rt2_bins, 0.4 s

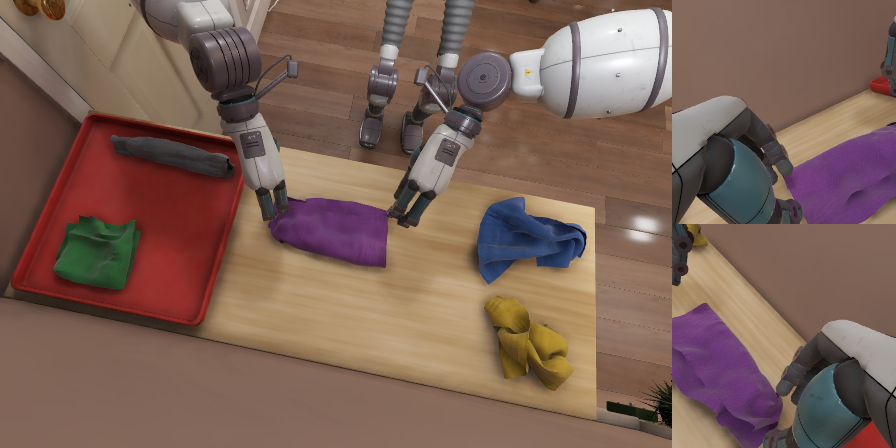R 729 -313 92, 9 3 -100, 93 36 9, 40, tips 22 27 153, 29 88 154, 6 88 154. L 712 -69 90, 29 -27 -92, -93 13 -33, 29, tips 22 -34 153, 30 -83 154, 6 -83 155. Base. Camera 980 -177 765, -29 -1 -96, -14 99 3

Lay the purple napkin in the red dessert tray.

0 129 124 141 126 132 139 169 128 128 128 128 128 128 128 128 128 125 134 149 133 140 130 194 128 128 128 128 128 128 128 128 128 128 128 128
